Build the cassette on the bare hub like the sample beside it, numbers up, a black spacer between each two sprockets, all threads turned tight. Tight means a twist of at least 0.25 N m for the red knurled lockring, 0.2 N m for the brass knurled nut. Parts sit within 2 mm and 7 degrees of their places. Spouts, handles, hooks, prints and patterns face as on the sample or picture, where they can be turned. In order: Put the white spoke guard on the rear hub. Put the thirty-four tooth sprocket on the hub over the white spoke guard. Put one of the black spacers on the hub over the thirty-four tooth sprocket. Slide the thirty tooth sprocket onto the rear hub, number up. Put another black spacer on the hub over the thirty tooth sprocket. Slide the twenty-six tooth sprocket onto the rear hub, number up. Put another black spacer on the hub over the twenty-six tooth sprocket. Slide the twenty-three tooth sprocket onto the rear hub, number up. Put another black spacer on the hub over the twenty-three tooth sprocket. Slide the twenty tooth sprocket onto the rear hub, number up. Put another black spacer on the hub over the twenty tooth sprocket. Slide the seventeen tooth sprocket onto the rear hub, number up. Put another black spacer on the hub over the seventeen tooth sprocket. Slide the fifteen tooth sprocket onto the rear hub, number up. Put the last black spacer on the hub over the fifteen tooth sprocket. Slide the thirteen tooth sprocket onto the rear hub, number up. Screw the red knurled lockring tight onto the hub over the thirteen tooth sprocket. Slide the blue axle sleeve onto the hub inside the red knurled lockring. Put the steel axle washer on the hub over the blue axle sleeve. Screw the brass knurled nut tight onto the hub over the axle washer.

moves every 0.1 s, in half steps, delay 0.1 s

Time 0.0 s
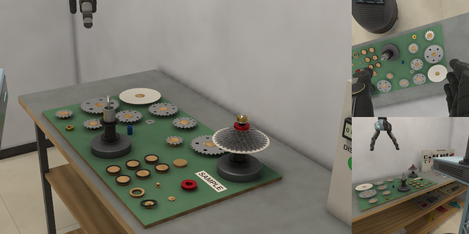C525 R436586611500600500476500597152t500408676i530590678m500590678r470590678e411461513

hold
Rt500498499i500503499m500503499r500503499
Rt500490494i500510495m500510495r500510495
Rt500480487i500520488m500520488r500520488
Rt500475482i500522485m500522485r500522485
Rt500480484i500518487m500518487r500518487
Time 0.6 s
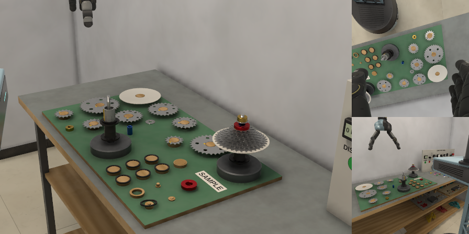C525 R436586611500600500476500597152t500392666i530608668m500608668r470608668e411461513

Ri500511492m500511492r500511492
Rt500495495
hold
Rt500501501
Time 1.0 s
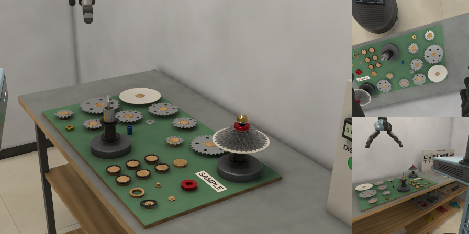C525 R436586611500600500476500597152t500381656i530618661m500618661r470618661e411461513

R503498505t500505505i500496502m500496502r500496502
R509498516t500508507i500492504m500492504r500492504
R520502537500502500500t500511509i500489507m500489507r500489507
R530508559t500512509i500489507m500489507r500489507
R543524583500502500500t500512509i500489508m500489508r500489508
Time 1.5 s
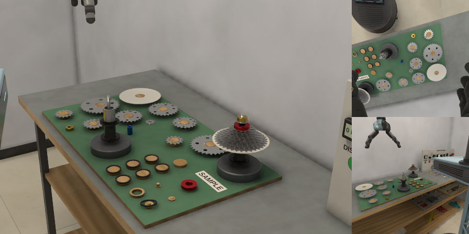C525 R438585615500600500476500597152t500387662i530611665m500611665r470611665e413463516

R553542600502504500500t500512509i500489508m500489508r500489508
R556560607502504500500t500501501i500500501m500500501r500500501
R556570605502504500500t500510505i500494503m500494503r500494503
R553578600t500505503i500497502m500497502r500497502
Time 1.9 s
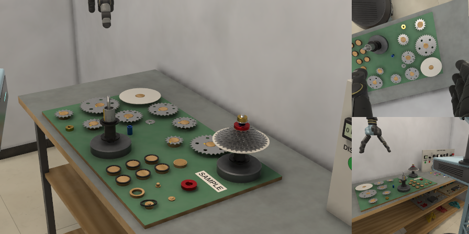C525 R448593635500600500479500598152t500398671i530600673m500600673r470600673e423475533

R552582596504504499500t500504502i500498501m500498501r500498501e513588597
R550582594t500511505i500494503m500494503r500494503e486590603
R545578593504502499500t500501500i500497502m500497502r500497502e489596596
R544580587504502499500t500504501i500497501m500497501r500497501e508602582
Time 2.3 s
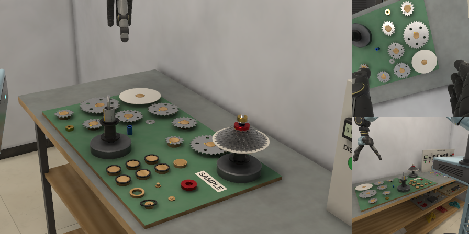C525 R459610655499600500481500598152t500405674i530597674m500597675r470597675e427494554

R544584575504504497500t500509504i500495502m500495502r500495502e513604573
R535590564t500496498i500501500m500501500r500501500e514602560
R522594547i500502500m500502500r500502500e513588546
R513596524t500493497e513568532
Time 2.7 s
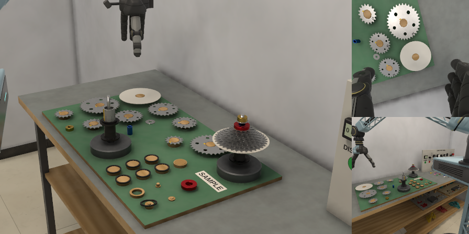C525 R467627671499600500483500599152t500411677i530592677m500592677r470592677e429517570

R505594507e508550521
R500592500502500500500e507546517
R500584498e505542515
R502570498
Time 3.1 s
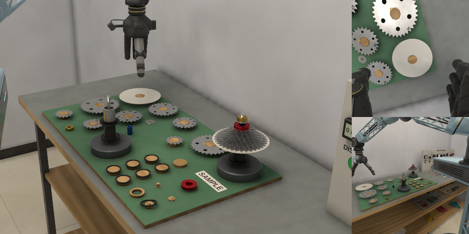C525 R469647675500600500483500599152t500404674i530595676m500595676r470595676e431530576

R500548498
R500532498
R500516500
hold
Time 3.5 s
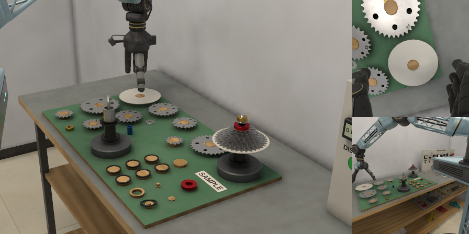C525 R469659675500600501483499599152t500403674i530595676m500595676r470595676e432536578

hold
hold
hold
R503516504500502500500
R504532507502504500500
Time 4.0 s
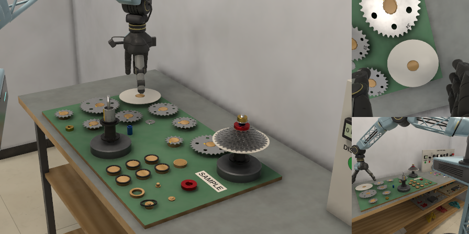C525 R469659675500600501483499599152t500403674i530595676m500595676r470595676e432537578

R504550507502504500500
R502554508502504500500
R501552506500504500500
R501542504
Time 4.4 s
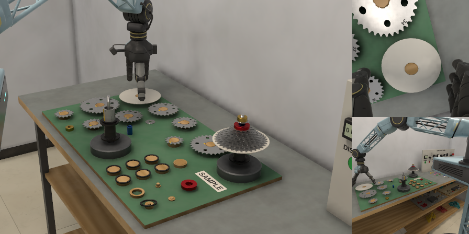C525 R469668676500600502486498599152t500403674i530595676m500595676r470595676e433544580

R500526502
R500514500
R500506500
hold
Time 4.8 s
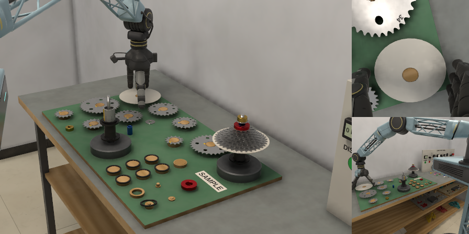C525 R470675677500600501487499599152t500403674i530595676m500595676r470595676e433550582

hold
hold
hold
Rt500504502i500495502m500495502r500495502
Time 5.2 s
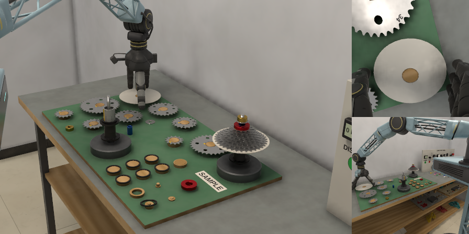C525 R470675677500600502487498599152t500404674i530595676m500595676r470595676e433550582

Rt500508502i500492502m500492502r500492502
Rt500507502
Rt500502501
Ri500496500m500496500r500496500
Rt500502500i500495500m500495500r500495500
Rt500505500
Ri500496500m500496500r500496500
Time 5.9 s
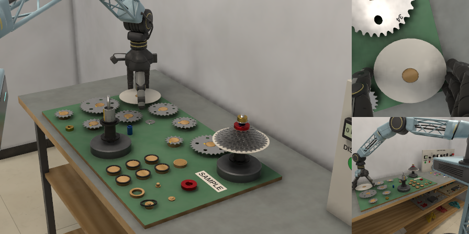C525 R470675677500600502487498599151t500410676i530584678m500584678r470584678e433550582

Rt500504500i500496500m500496500r500496500
Rt500504500i500496500m500496500r500496500
Rt500504500i500496500m500500499r500501500
Rt500500499i500501500r500499500
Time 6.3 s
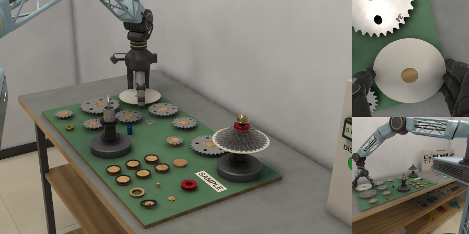C525 R470675677500600502487498599140t500416676i530579678m500579678r470580678e433550582

Rt500502501i500499501m500498501r500497501
Rt500505502i500497501m500495502r500496501
hold
Rt500506502i500496501m500495501r500496501
Ri500496500
hold
Ri500497500
hold
R502494498
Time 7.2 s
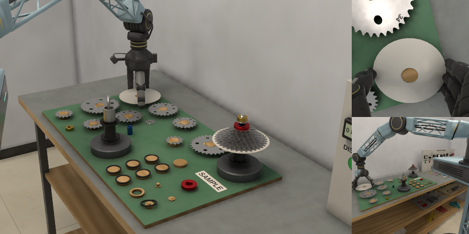C525 R470675677500600502487498599139t500417677i530578678m500579678r470579678e433550582

R502490498
R499482496
R498476492
R495458475
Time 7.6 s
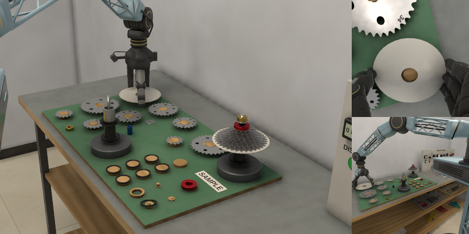C525 R470672676500600502487498599139t500417677i530578678m500578678r470579678e433547581

R493440456
R489426435
R489424423
R487424415
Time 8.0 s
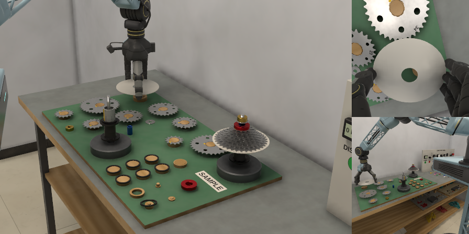C525 R468661666500600502487498599139t500417677i530578678m500578678r470579678e433532576

R485424407
R484424401
R485422395
R482424389
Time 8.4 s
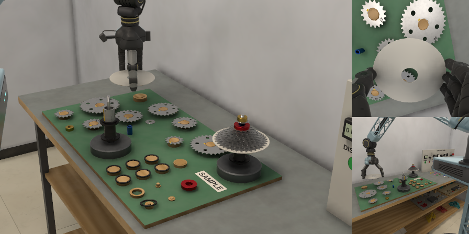C525 R465643644501600503486497599139t500417677i530578678m500578678r470579678e430501559

R481434384e476404423
R480448380
R481468377
R481484377
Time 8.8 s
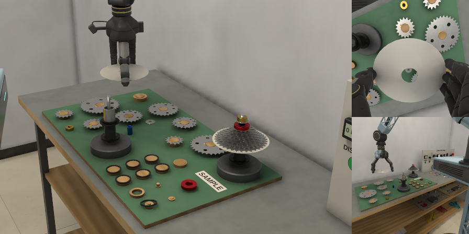C525 R460632620501600503486497599139t500417677i530578678m500578678r470579678e426482543

R481494375
R479498378
R483500383
R485500393
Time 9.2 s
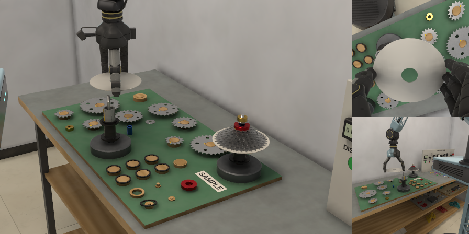C525 R457632597500600503486497599139t500417677i530578678m500578678r470579678e424474532

R487502415
R490506439
R493516465
R497528484
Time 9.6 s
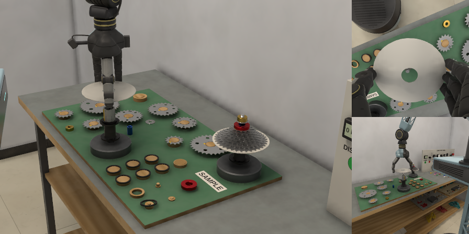C525 R454633580500600502486498599139t500417677i530578678m500578678r470579678e423468523

R501538496498500502500
R502540500
R500534500
R498522498
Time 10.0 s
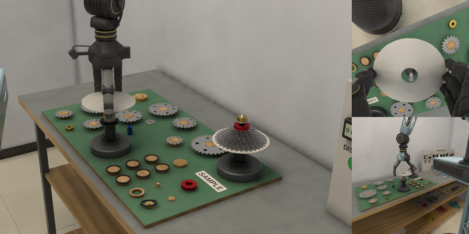C525 R454641580499600501486498599139t500417677i530578678m500578678r470579678e427473527

R500510498
R502502500t500505501i500496501r500497500
hold
hold
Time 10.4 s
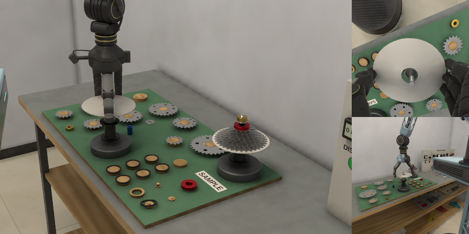C525 R454643580499600501486498599139t500416677i530578678m500578678r470579678e427473528

R496504503500500492500
R493510505499500484500
R489510506500500482500
R495508503501500484500
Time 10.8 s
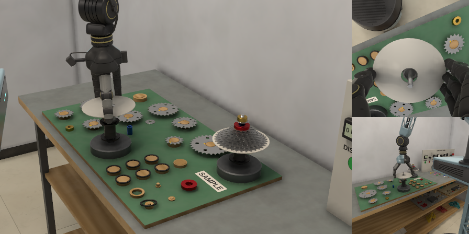C525 R453644581506600501486500599139t500416676i530577678m500578678r470579678e423473531

hold
R502502500
R504500499
R504500499501500504500
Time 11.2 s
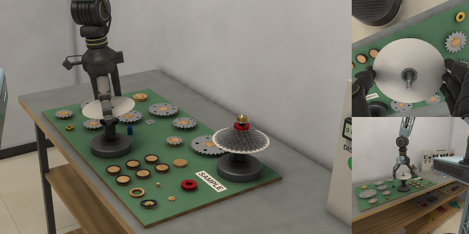C525 R454645581511599502486500599139t500416676i530577678m500578678r470579678e416474535

R502500500500500508500
R504502499498500511500
R502504500498500511500
R500504500498500511500
